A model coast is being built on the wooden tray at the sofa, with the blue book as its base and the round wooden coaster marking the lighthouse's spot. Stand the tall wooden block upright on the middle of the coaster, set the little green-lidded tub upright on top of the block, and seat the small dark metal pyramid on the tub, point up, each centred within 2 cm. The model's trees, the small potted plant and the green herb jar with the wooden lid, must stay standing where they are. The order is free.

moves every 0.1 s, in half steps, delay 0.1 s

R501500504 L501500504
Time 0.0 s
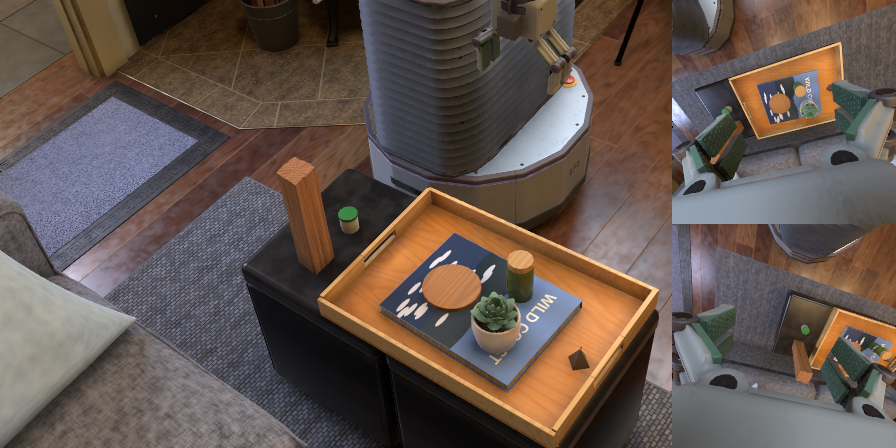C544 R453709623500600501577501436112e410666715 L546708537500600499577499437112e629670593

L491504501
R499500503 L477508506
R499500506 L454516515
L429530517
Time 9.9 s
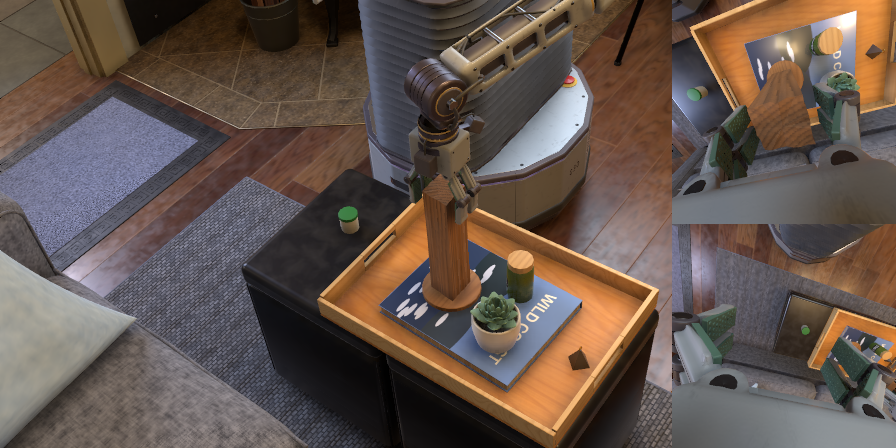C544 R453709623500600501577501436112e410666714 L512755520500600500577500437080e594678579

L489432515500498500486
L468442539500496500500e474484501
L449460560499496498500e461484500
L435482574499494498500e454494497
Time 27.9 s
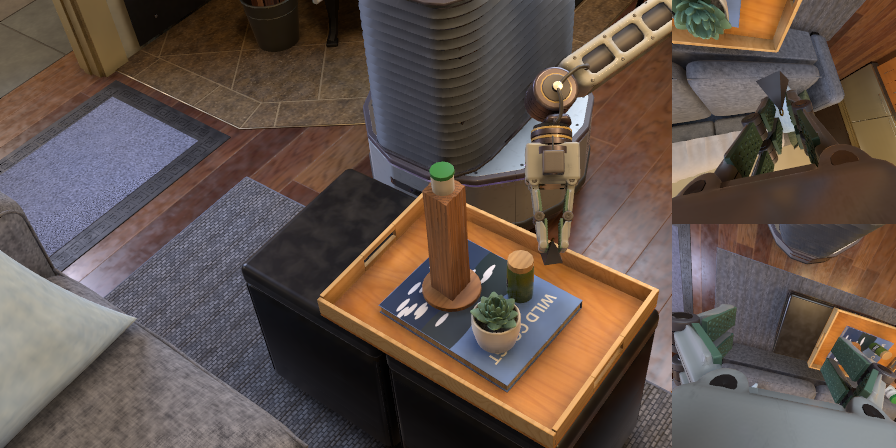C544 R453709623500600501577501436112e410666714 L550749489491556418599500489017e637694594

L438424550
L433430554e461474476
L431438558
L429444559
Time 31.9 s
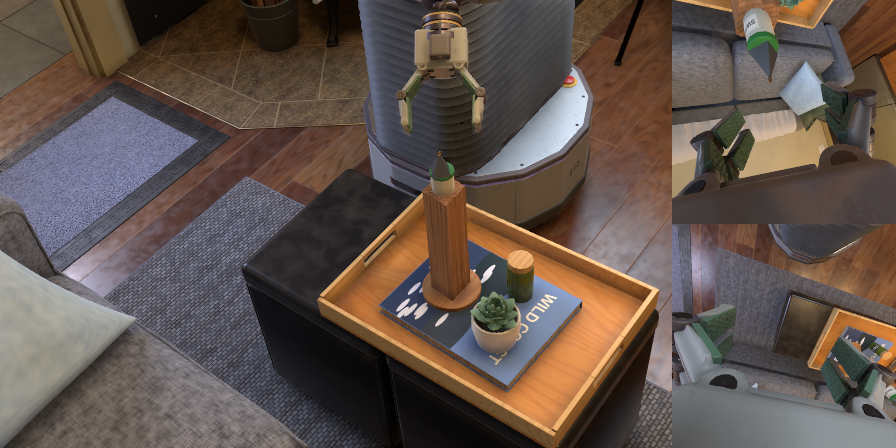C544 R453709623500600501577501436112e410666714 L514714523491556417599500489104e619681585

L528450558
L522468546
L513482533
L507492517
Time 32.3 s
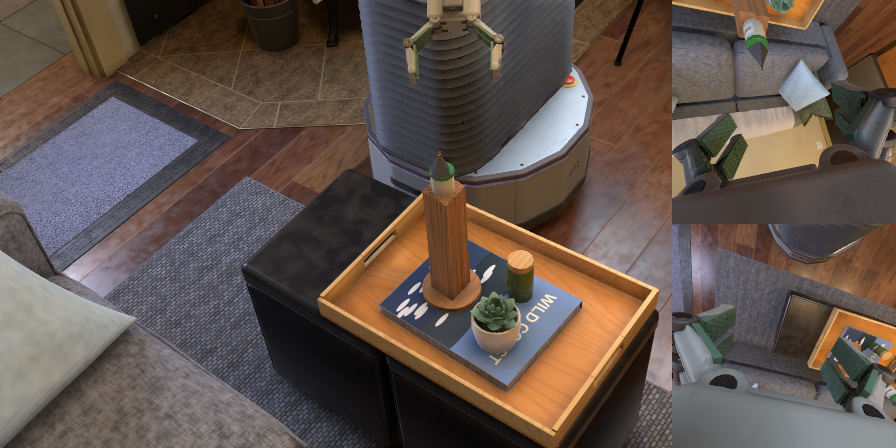C544 R453709623500600501577501436112e410666714 L520703535490556417599500488112e625680588

hold
L499498503
hold
hold
hold
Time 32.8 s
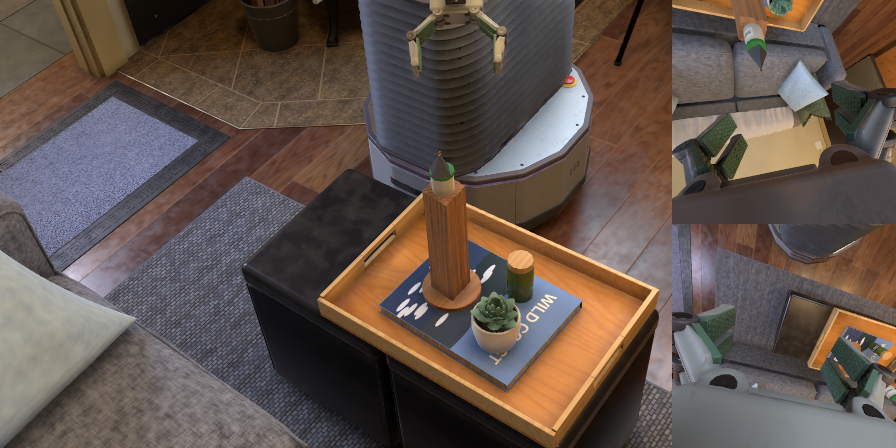C544 R453709623500600501577501436112e410666714 L521702536491556418599500489112e625680588

hold
L498500504
hold
hold
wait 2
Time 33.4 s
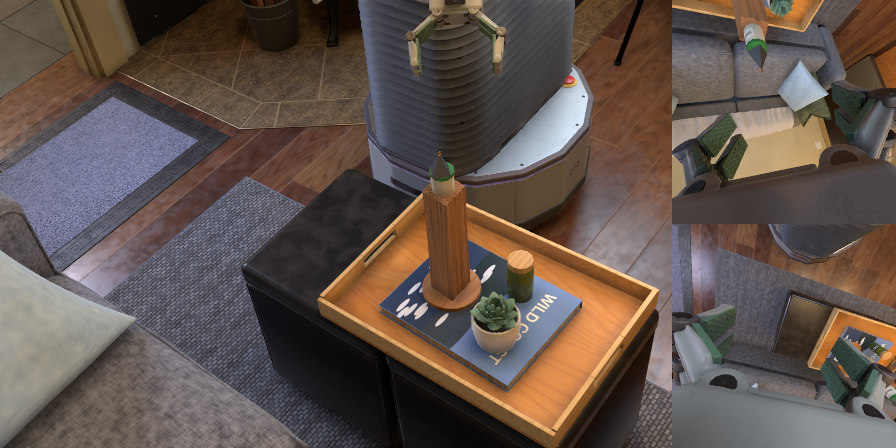C544 R453709623500600501577501436112e410666714 L520703536491556418599500489112e625680588

hold
hold
hold
hold
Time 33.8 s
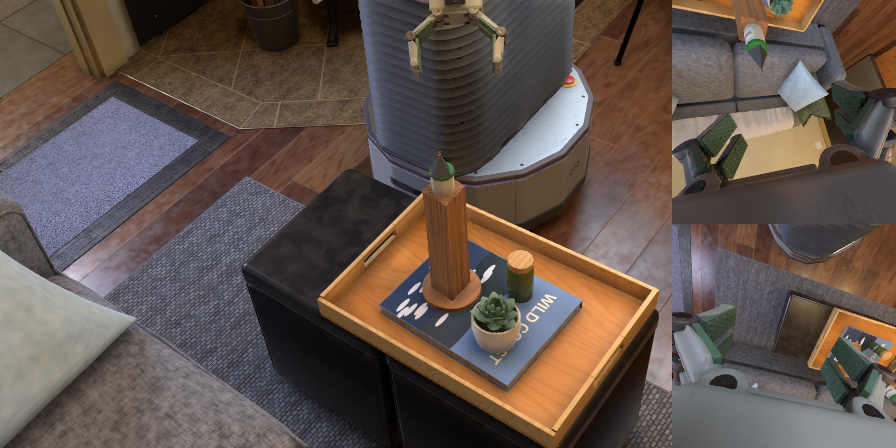C544 R453709623500600501577501436112e410666714 L520703536491556418599500489112e625680588

hold
hold
hold
hold
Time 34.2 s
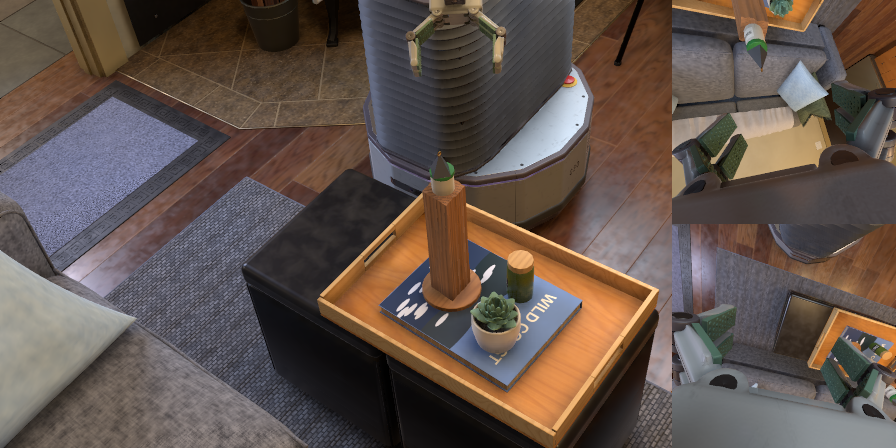C544 R453709623500600501577501436112e410666714 L520703536491556418599500489112e625680588

done
